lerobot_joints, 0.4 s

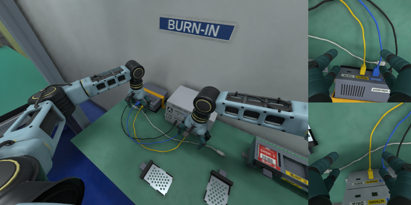R joints 100 20 -107 97 99 -75 7, 439 -20 105, -1 1 -100, 38 93 0, 79, tips 19 -47 131, 19 49 131, -19 47 131, -19 -49 131. L joints 72 50 -71 87 79 -95 -59, 524 278 104, -2 0 -100, 7 100 0, 77, tips 19 45 129, 19 -48 131, -19 -48 131, -19 48 131. Torso joints 722. Base. Camera 131 32 576, 67 26 -70, 37 -93 0
{"right_j1.pos": 99.8, "right_j2.pos": 19.5, "right_j3.pos": -106.6, "right_j4.pos": 96.8, "right_j5.pos": 98.7, "right_j6.pos": -75.5, "right_j7.pos": 7.0, "right_grip.pos": 71, "right_thumb_x.pos": 18.9, "right_thumb_y.pos": -46.6, "right_thumb_z.pos": 130.5, "right_index_x.pos": 18.6, "right_index_y.pos": 48.9, "right_index_z.pos": 130.9, "right_middle_x.pos": -18.6, "right_middle_y.pos": 47.1, "right_middle_z.pos": 130.6, "right_ring_x.pos": -18.6, "right_ring_y.pos": -48.8, "right_ring_z.pos": 130.9, "left_j1.pos": 72.2, "left_j2.pos": 49.9, "left_j3.pos": -71.2, "left_j4.pos": 87.4, "left_j5.pos": 78.7, "left_j6.pos": -95.3, "left_j7.pos": -58.8, "left_grip.pos": 69, "left_thumb_x.pos": 19.0, "left_thumb_y.pos": 45.0, "left_thumb_z.pos": 129.4, "left_index_x.pos": 18.6, "left_index_y.pos": -48.4, "left_index_z.pos": 131.2, "left_middle_x.pos": -18.6, "left_middle_y.pos": -48.0, "left_middle_z.pos": 131.1, "left_ring_x.pos": -18.6, "left_ring_y.pos": 48.4, "left_ring_z.pos": 131.3, "t1.pos": 721.5, "forward.pos": 0.0, "left.pos": 0.0, "turn_left.pos": 0.0}

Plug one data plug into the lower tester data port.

{"right_j1.pos": 101.0, "right_j2.pos": 30.5, "right_j3.pos": -111.0, "right_j4.pos": 107.9, "right_j5.pos": 95.3, "right_j6.pos": -72.3, "right_j7.pos": 35.7, "right_grip.pos": 34, "right_thumb_x.pos": 18.7, "right_thumb_y.pos": -25.8, "right_thumb_z.pos": 110.1, "right_index_x.pos": 18.6, "right_index_y.pos": 27.0, "right_index_z.pos": 111.2, "right_middle_x.pos": -18.6, "right_middle_y.pos": 26.0, "right_middle_z.pos": 110.3, "right_ring_x.pos": -18.6, "right_ring_y.pos": -27.0, "right_ring_z.pos": 111.1, "left_j1.pos": 69.0, "left_j2.pos": 48.0, "left_j3.pos": -70.9, "left_j4.pos": 92.1, "left_j5.pos": 76.4, "left_j6.pos": -94.1, "left_j7.pos": -30.3, "left_grip.pos": 33, "left_thumb_x.pos": 18.6, "left_thumb_y.pos": 24.5, "left_thumb_z.pos": 110.0, "left_index_x.pos": 18.6, "left_index_y.pos": -27.3, "left_index_z.pos": 111.6, "left_middle_x.pos": -18.6, "left_middle_y.pos": -27.0, "left_middle_z.pos": 111.3, "left_ring_x.pos": -18.6, "left_ring_y.pos": 27.0, "left_ring_z.pos": 111.3, "t1.pos": 721.4, "forward.pos": 0.1, "left.pos": 0.0, "turn_left.pos": 0.0}
